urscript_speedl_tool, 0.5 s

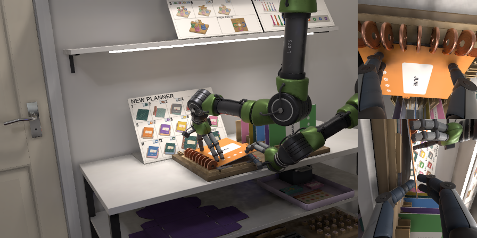R 233 444 1402, -57 -2 82, -13 -99 -11, 4, tips 0 -13 145, 12 8 146, -12 9 146. L 85 452 1469, 24 97 9, -39 1 92, 126, tips 0 75 145, 12 -75 146, -12 -74 146. Base. Camera 1295, -2 21 98, 100 8 0

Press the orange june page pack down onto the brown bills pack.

speedl(in_tool([-0.007, 0.051, -0.053, -0.14, 0.10, -0.11]), a=5) # right
rq_move(252) # right
set_thumb([0.000, 0.003, -0.001]) # right
set_index([0.000, 0.004, 0.000]) # right
set_middle([0.000, 0.000, 0.000]) # right
speedl(in_tool([-0.004, 0.000, -0.014, 0.00, 0.00, 0.00]), a=5) # left
rq_move(0) # left
set_thumb([0.000, 0.000, 0.000]) # left
set_index([0.000, 0.004, 0.001]) # left
set_middle([0.000, 0.000, 0.000]) # left
set_base([0.000, 0.000, 0.000])
